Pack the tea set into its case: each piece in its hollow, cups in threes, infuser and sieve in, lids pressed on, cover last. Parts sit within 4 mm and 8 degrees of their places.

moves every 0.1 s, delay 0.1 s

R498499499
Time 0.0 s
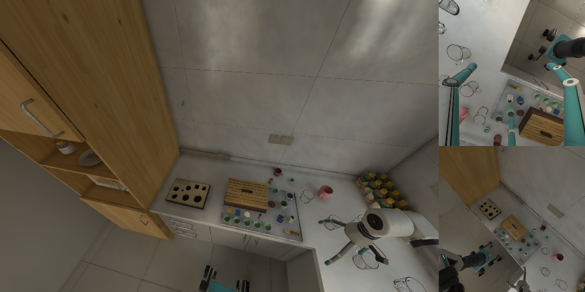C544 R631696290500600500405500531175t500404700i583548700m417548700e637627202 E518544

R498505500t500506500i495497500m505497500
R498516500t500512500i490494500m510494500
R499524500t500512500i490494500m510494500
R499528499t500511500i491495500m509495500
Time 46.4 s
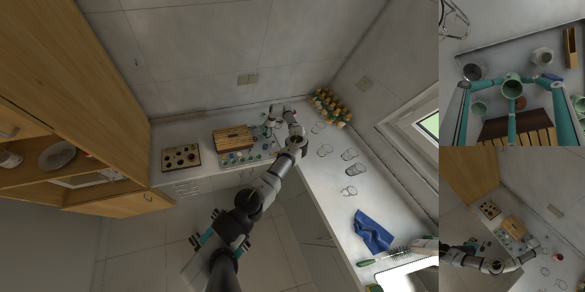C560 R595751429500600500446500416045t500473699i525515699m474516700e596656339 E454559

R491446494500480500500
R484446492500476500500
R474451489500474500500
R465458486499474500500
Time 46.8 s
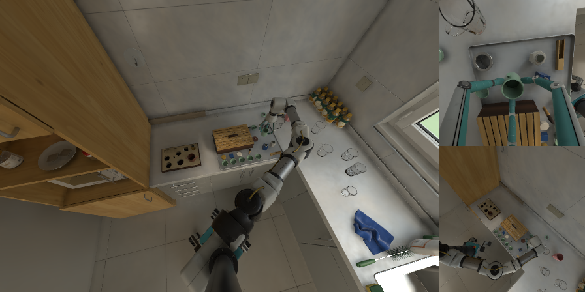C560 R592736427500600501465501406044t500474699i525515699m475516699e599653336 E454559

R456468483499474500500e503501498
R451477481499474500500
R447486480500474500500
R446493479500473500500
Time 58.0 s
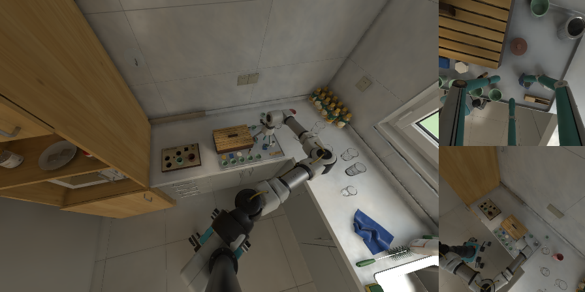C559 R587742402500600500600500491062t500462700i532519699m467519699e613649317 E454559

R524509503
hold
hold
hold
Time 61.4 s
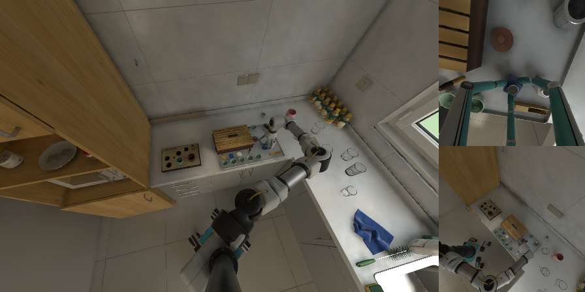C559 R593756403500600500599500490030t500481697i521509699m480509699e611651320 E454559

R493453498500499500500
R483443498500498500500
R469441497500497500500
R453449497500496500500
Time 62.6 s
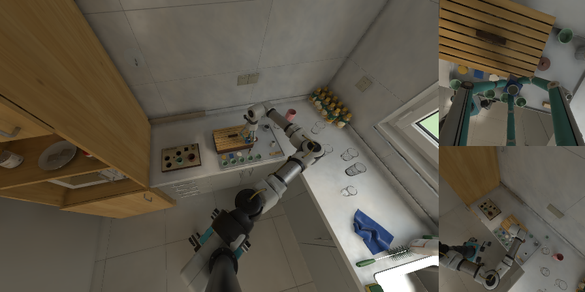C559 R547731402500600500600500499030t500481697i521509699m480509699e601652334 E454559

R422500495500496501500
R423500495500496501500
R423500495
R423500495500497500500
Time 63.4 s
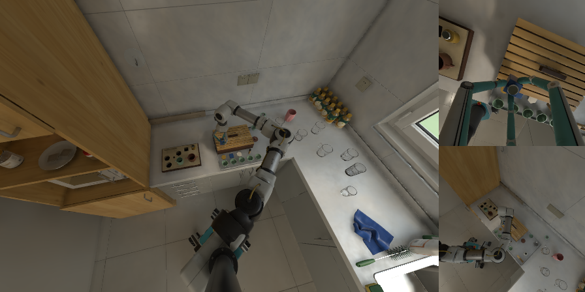C560 R499732400500600499600500507030t500481697i521509699m480509699e573659356 E454559

R423500495501496501500
R423500495e435506523
R423500495500497500500e434505519
R423501495500496500500e430504516
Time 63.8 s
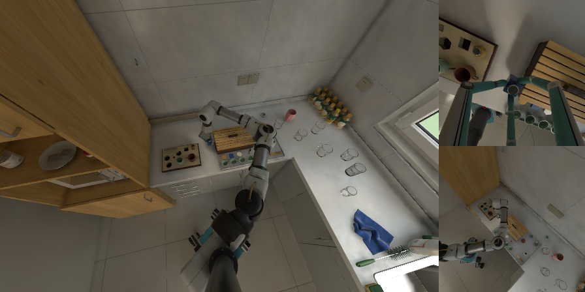C560 R475733399500600499599500511030t500481697i521509699m480509699e553661364 E454559

R423501495i480495494m519495494
R423504495501496500500
R424508495501496501500
R430518495501496501500m520495494
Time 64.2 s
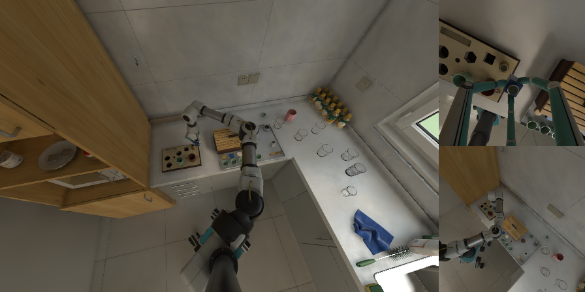C560 R451734398501600499599499515030t500482697i521509699m480509699e531662367 E454559

R441528496501497501500
R457534496501498500500i481494494
R474534498m519495494
R488526498t500505499i481495494
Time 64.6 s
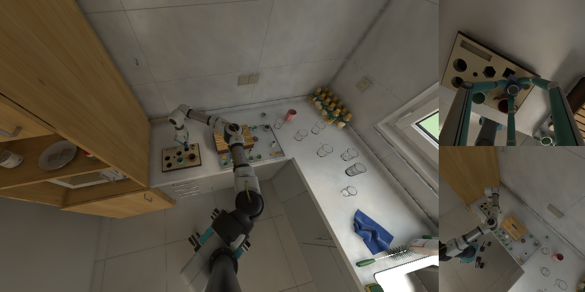C559 R433742397501600499598499518030t500482697i521509699m480510699e515667365 E454559

R496515498
R499506498i480495494m520495494
hold
hold
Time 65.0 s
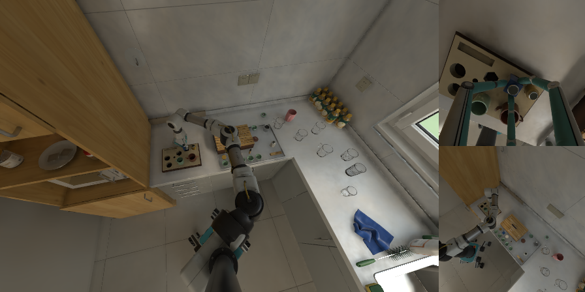C559 R431748397501600500598500518030t500482697i521510699m480510699e514669365 E454559

hold
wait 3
R501498498
hold
hold
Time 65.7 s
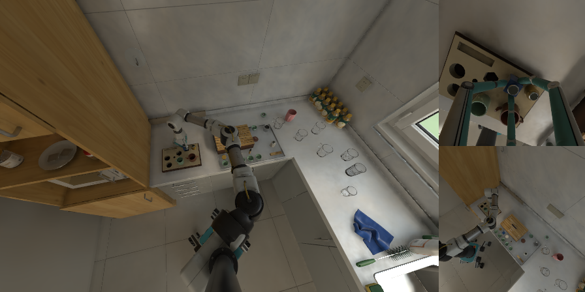C559 R431748397500600500598500518030t500482697i521510699m480510699e514669365 E454559

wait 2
R502500498
R503502497
R503504497
R502505498
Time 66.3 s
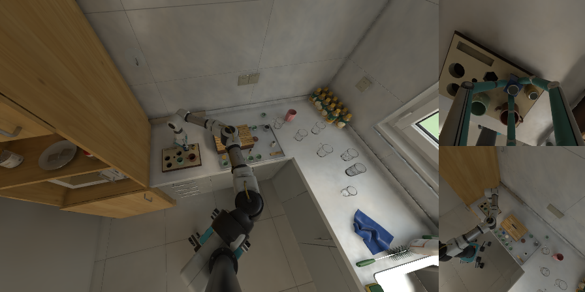C559 R432749397500600500598500518030t500482697i521510699m480510699e515669365 E454559

R500509498
R500513499
R500515498
R500513499
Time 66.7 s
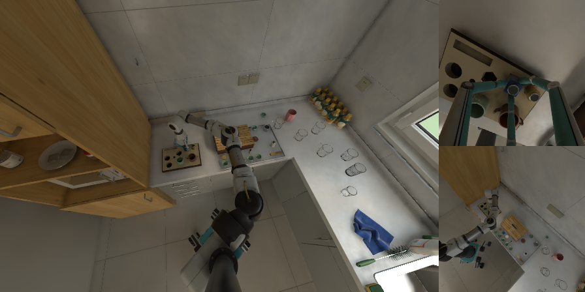C559 R432752397500600500598500518030t500482697i521510699m480510699e515671365 E454559

hold
R500503499
hold
hold
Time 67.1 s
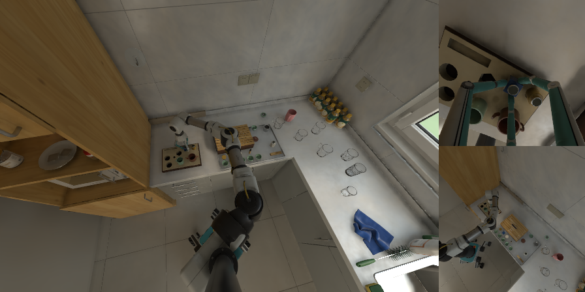C559 R432755397500600500598500518030t500482697i521510699m480510699e515672364 E454559

hold
Rt500503499i490498497m510498497
Rt500501500i500500501m500500501
Rt500499500i501500500m499500500
Rt500498500i501501500m499501500
Rt500497500i501501499m499501499
Rt500497500i502502500m498502500
Rt500491501i506505500m494505500
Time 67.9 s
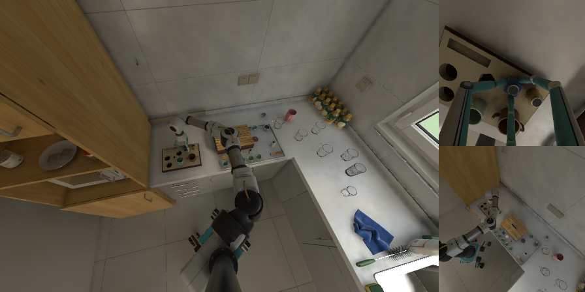C559 R432755397500600500598500518036t500479698i524511699m477511699e515672364 E454559

Rt500491501i505505500
Rt500492501
Rt500496501
R500491498m500501500
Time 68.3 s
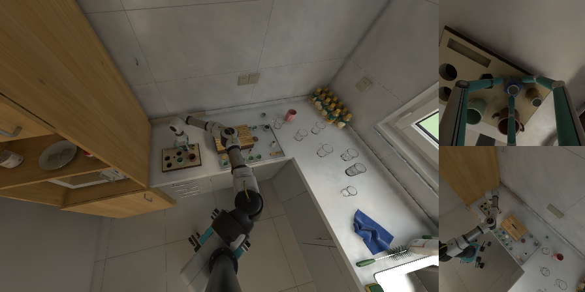C559 R432755397500600500598500518052t500469699i529516699m471515699e515672364 E454559

R501477498
R507464498500503500500
R520457497500509500500
R535461497500516500500
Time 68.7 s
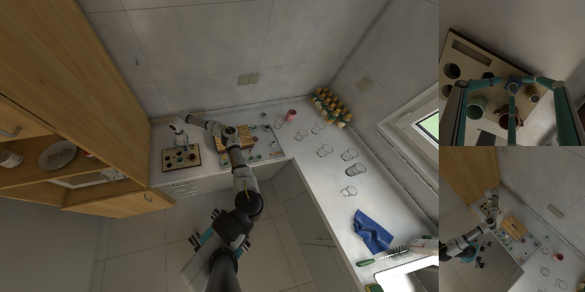C559 R433749397500600500599500517053t500467699i529516699m472516699e518668365 E454559

R549470497500521500500
R558481496500524499500
R562488496500525499500
R563493495499526499500
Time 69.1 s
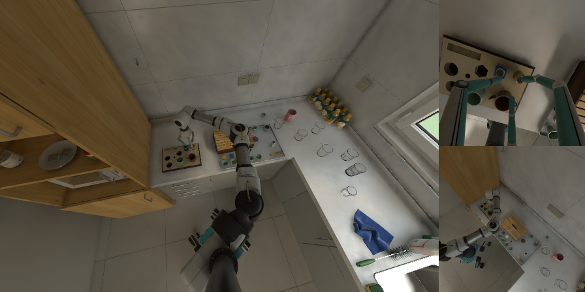C559 R448740397500600500600500495053t500467699i529516699m472516699e535665367 E454559

R564496495499526500500
R564498495499526500500
R564499496500526500500
R564499496500526499500
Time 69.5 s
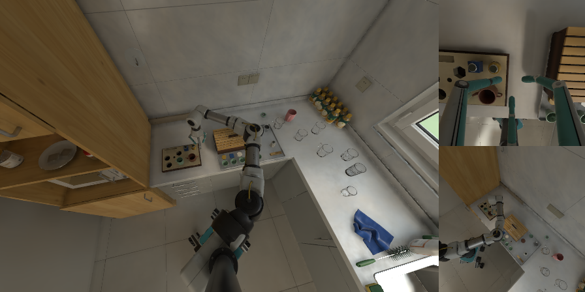C559 R468739395500600500594500467053t500467699i529516699m472516699e554664364 E454559

R564499496500526499500
R564498495499526500500
R564498495500526500500
R564498495500526500500
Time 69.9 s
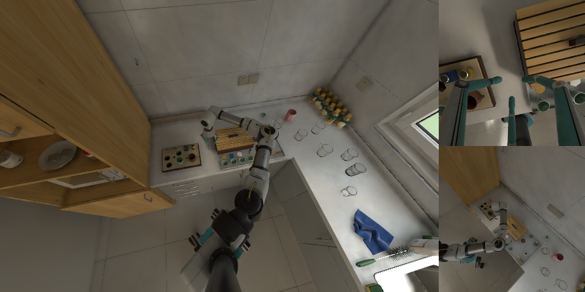C560 R488739395500600500581500441053t500467699i529516699m472516699e571661357 E454559

R564499496500526499500
R563499496499526500500
R564499496499526500500
R564498496500526500500
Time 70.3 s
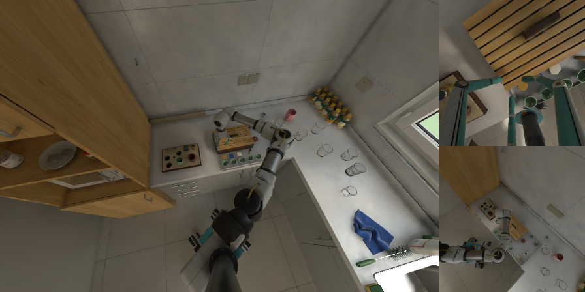C559 R508739394500600500561500421053t500467699i529516699m472516699e587657348 E454559

R564498495500526499500
R564499495500526499500e538487466
R563499495500526500500
R563499496500526500500
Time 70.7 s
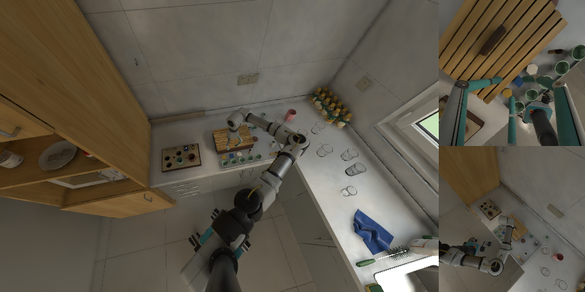C559 R528739393500600500536500407053t500467699i529516699m472516699e599653337 E454559

R564499496500526500500
R564498496500526500500
R564498495500526500500
R564498495500526500500e522491466
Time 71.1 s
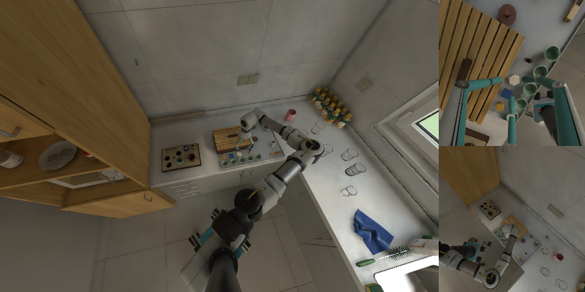C559 R547739392500600500509500400053t500467699i529516699m472516699e608648326 E454559

R564499496500526500500
R564499496500526499500
R564499496500526499500
R564499495500526499500
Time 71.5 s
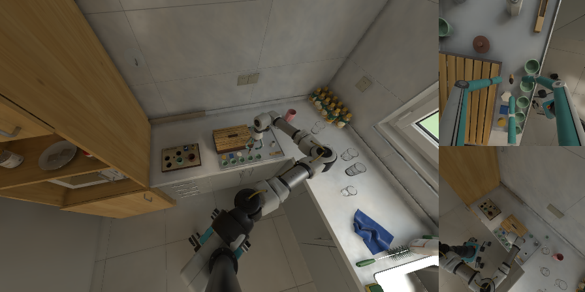C559 R567739392500600500480500402053t500467699i529516699m472516699e613645315 E454559

R564499496500526500500e511497476
R564501496500526500500e509499480
R563505496500526500500e508502482
R560512496500526499500e506503486
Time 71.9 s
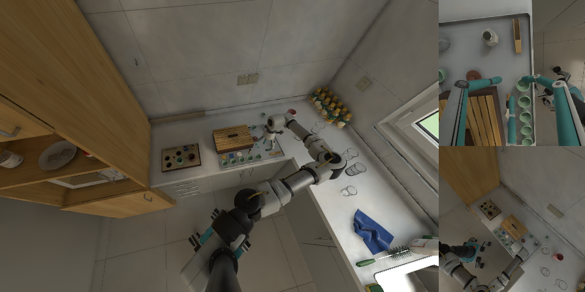C559 R588740391499600500453499412053t500467699i529516699m472516699e617644308 E454559

R556521496501526499500
R547528496501523499500
R533533497500518499500
R518528498500511499500
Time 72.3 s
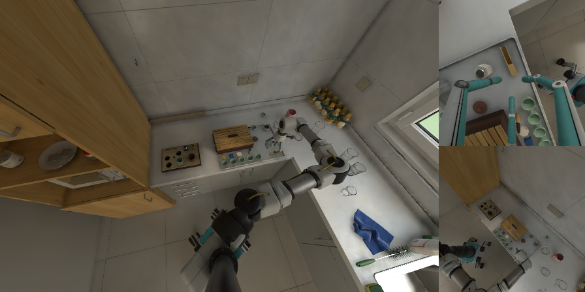C559 R605747390500600500431500427053t500467699i529516699m472516699e618645305 E454559

R507518499
hold
R500501499501501500500
hold
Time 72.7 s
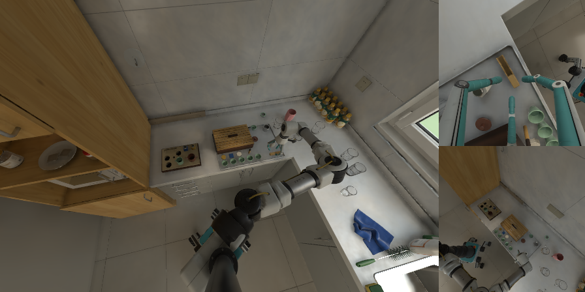C559 R608753390500600500426500432053t500467699i529516699m472516699e617646306 E454559

hold
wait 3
R498499500
hold
hold
